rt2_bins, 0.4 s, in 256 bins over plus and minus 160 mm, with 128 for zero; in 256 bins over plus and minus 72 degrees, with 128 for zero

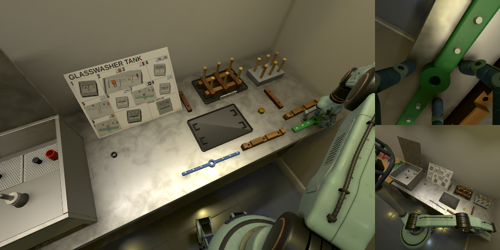R 434 -481 17, 0 0 -100, 96 29 0, 67, tips 0 -42 146, 36 20 146, -36 21 146. Base. Head -8 58. Camera 41 200 736, 52 -7 -85, -14 -99 0

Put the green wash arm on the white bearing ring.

0 128 128 128 128 128 128 177 128 139 128 120 124 128 136 123 128 128 128 128 128 128
